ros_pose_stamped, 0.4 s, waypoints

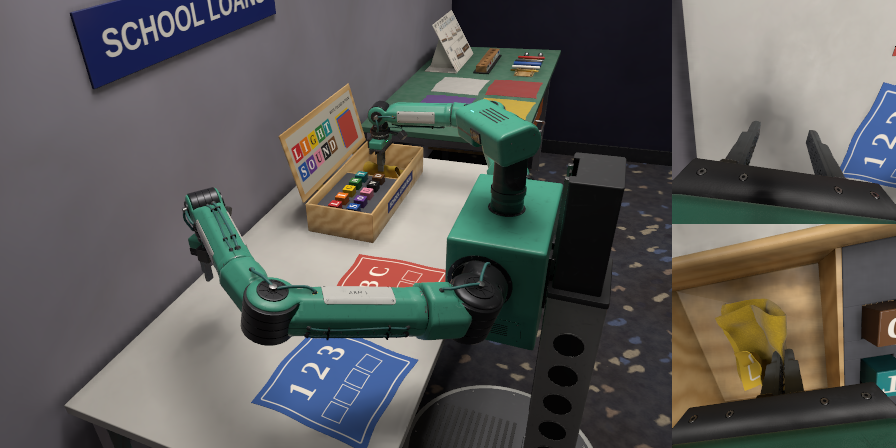R 587 -602 72, -1 0 -100, 0 100 0, 3. L 683 263 154, 0 0 -100, -100 2 0, 60. Base. Camera -90 1128 961, 39 -76 -52, -91 -42 -7
right_pose: {position: {x: 0.5868, y: -0.6021, z: 0.0720}, orientation: {x: 0.002, y: -1.000, z: 0.001, w: 0.003}}
right_gripper: {position: 0.0032}
left_pose: {position: {x: 0.6827, y: 0.2627, z: 0.1537}, orientation: {x: -0.702, y: 0.713, z: 0.002, w: 0.000}}
left_gripper: {position: 0.0602}
base: {forward: 0.0000, left: 0.0000, turn_left: 0.000}

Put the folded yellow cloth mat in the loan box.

right_pose: {position: {x: 0.5870, y: -0.5771, z: 0.0468}, orientation: {x: 0.002, y: -1.000, z: -0.001, w: 0.002}}
right_gripper: {position: 0.0012}
left_pose: {position: {x: 0.6827, y: 0.2627, z: 0.1538}, orientation: {x: -0.702, y: 0.713, z: 0.001, w: -0.001}}
base: {forward: 0.0000, left: -0.0001, turn_left: -0.001}
